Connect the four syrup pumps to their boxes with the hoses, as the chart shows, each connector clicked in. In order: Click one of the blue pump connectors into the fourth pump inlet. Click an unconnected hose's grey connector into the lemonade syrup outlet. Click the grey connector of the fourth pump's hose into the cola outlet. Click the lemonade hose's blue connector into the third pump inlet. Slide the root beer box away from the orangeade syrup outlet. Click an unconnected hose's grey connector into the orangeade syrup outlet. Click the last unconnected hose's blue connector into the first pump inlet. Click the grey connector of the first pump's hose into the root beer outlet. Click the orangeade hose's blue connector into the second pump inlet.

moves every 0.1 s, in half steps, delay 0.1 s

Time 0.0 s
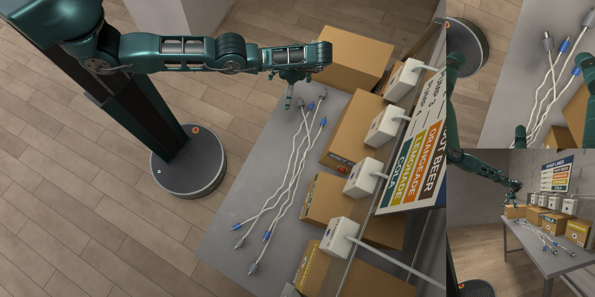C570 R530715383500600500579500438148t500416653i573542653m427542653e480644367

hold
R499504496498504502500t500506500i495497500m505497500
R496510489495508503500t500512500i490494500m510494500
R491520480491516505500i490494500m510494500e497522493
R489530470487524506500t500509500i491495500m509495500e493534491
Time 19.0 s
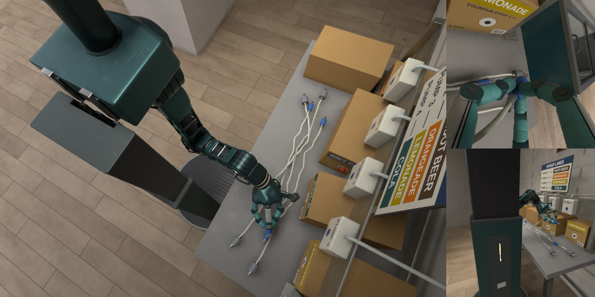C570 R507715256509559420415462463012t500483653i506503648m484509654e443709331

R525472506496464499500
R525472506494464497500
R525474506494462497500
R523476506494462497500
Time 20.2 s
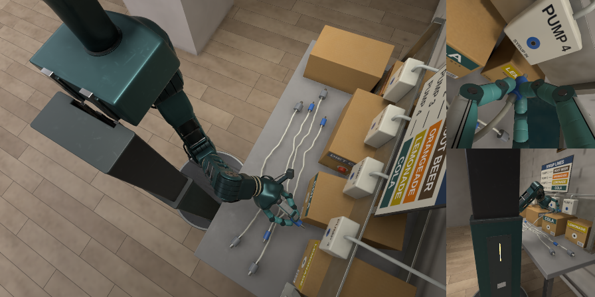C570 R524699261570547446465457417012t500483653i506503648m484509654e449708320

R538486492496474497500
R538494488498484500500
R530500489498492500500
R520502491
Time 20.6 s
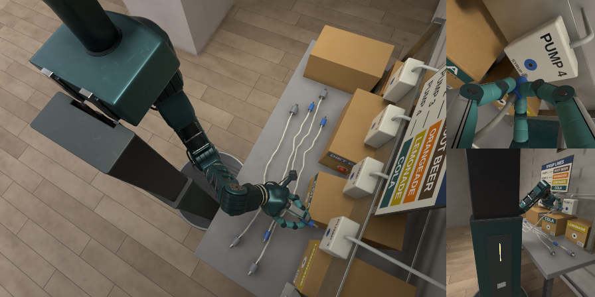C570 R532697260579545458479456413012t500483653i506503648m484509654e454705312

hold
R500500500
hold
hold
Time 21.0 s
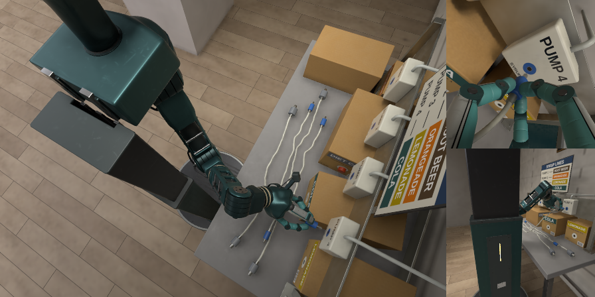C570 R534697259579544458479455413012t500483653i506503648m484509654e455704311

hold
R502500498500500502500
R505500497501500504500
R509500495i490495494m523486485
R509500493
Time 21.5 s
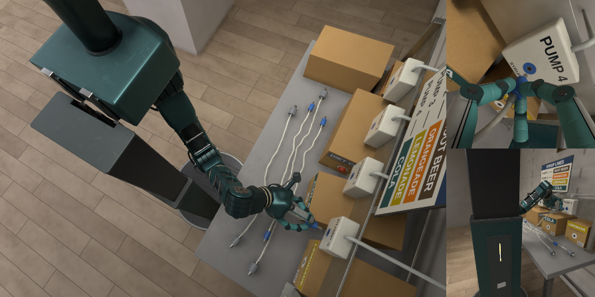C570 R534698258578546458479455413012t500483653i506503648m484509654e455704310

R509502495
R509500495
R511500496
R511500496
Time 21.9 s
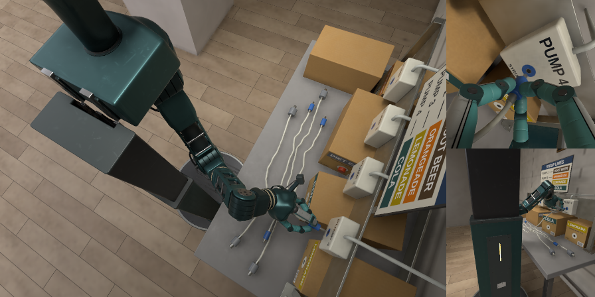C570 R536698257578546458480455413012t500483653i506503648m484509654e457703309

R509500495
R509498495
R509498495t500524487i483490488m531482478
R509500495t500527484i480489485m533480474
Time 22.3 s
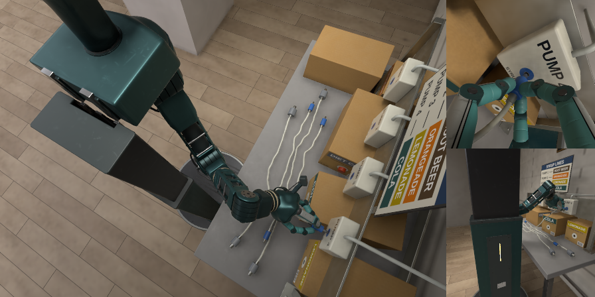C570 R538698256578546458480455413012t500483653i506503648m484509654e458702308

R509500495m533480474
R511502494t500528483i479488483m535479472
R513502492t500531480i475486479m538477467
R515502492t500534477i473484475m541476463
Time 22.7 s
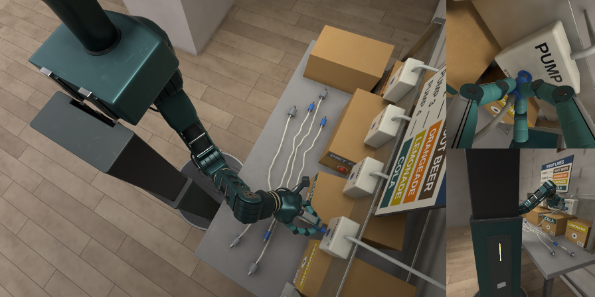C570 R539698256578546458480455413011t500484653i506503648m484509654e459702307

R518502491t500535476i471484474m542475461
R515502492
R518504491
R522504489
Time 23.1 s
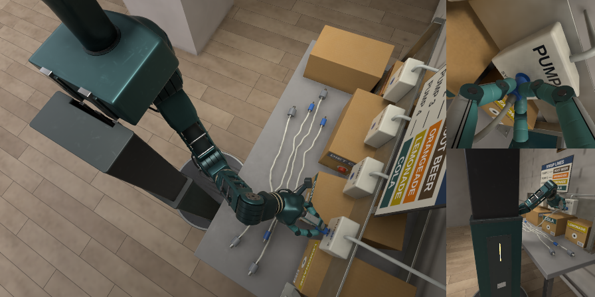C570 R541697255578546458480455413010t500484653i505503648m484509653e460701306

R524504488
R527506486i471483472m542476462
R529506486
R527504486500502500500
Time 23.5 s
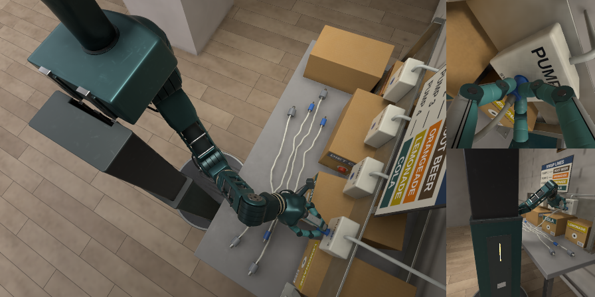C570 R542697254578546458480455413009t500484653i504502647m484509653e461701305

R529504486
R529506486i474485475
R518514491t500531478i480488480
R509520497i485491485
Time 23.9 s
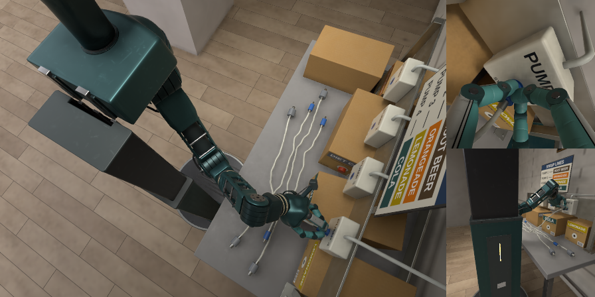C570 R544695253578545457478455413007t500488651i494497640m486508653e463700304

R504520499
R500520502
R495520503
R491520505
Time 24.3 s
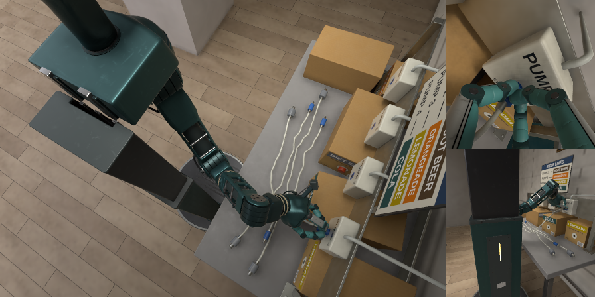C570 R544695253578545457478455414007t500488651i494496640m486508653e462700305

R489518506
hold
hold
R491518507t500530479m539477463
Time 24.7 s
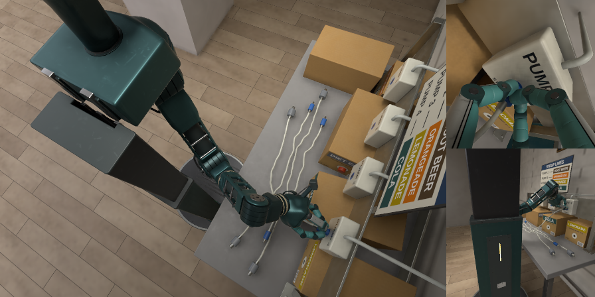C570 R544695253579544457478455414007t500488651i494496640m487508653e462700305

R493520505t500522486i493496494m531482474
Rt500503496i512507506m511494491
Rt500487501i527516512m493504499
R493518505t500484502i531518513m489506500
